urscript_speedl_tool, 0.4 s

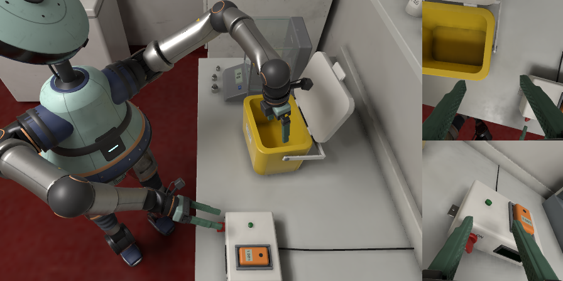R 16 910 371, 93 35 -13, 5 -47 -88, 58. L 194 702 568, 20 98 8, 36 1 -93, 80. Camera 1030, 0 80 60, 100 0 0

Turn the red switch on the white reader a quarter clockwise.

speedl(in_tool([-0.085, -0.089, -0.049, -0.30, -0.13, -0.50]), a=5) # right
rq_move(141) # right
speedl(in_tool([0.000, 0.000, 0.000, 0.00, 0.00, 0.00]), a=5) # left
rq_move(0) # left
